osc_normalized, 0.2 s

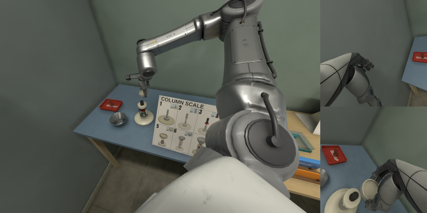R 589 -313 225, 0 0 -100, 92 -40 1, 51, tips 13 15 134, 26 82 135, 7 81 135, -11 46 60. L 642 206 473, 0 0 -100, -100 0 0, 104, tips 9 10 133, 25 -112 135, 6 -113 135, -11 -113 131. Base. Head -39 44. Camera 119 -53 612, 55 -46 -70, -64 -77 0

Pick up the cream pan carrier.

[-0.027, 0.118, -0.049, -0.013, -0.006, 0.162, 0.31, 0.000, 0.000, 0.000, 0.000, 0.000, 0.000, 0.000, 0.000, 0.000, 0.000, 0.000, 0.000, -0.001, 0.004, 0.000, 0.000, 0.000, 0.000, -1.00, 0.000, 0.000, 0.000, 0.000, 0.000, 0.000, 0.000, 0.000, 0.000, 0.000, 0.000, 0.000, 0.000, 0.000, 0.000, 0.000, 0.000]
